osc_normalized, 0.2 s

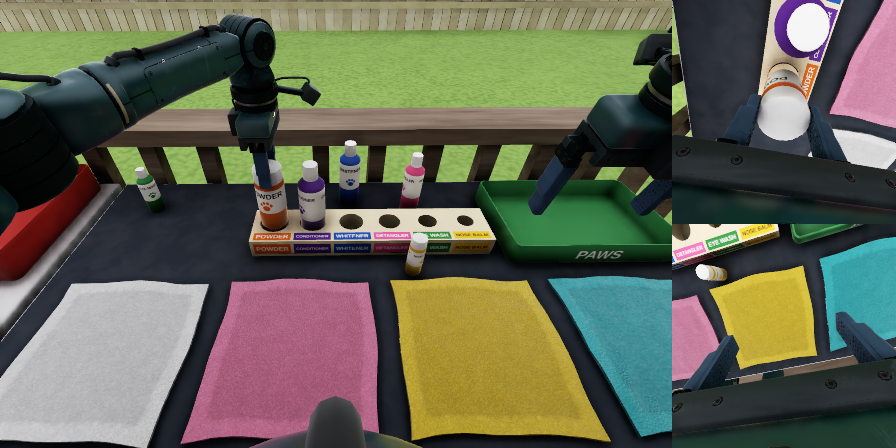R 406 -293 253, 17 0 -98, -1 -100 0, 110. L 609 121 162, 0 0 -100, -100 0 0, 51. Base. Head 0 42. Camera 113 0 482, 74 0 -67, 0 -100 0

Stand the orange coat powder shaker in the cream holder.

[0.000, 0.000, 0.000, 0.000, 0.000, 0.000, -1.00, 0.002, 0.000, -0.039, 0.000, 0.000, 0.000, 0.16, 0.000, 0.000, 0.000, 0.000, 0.000]
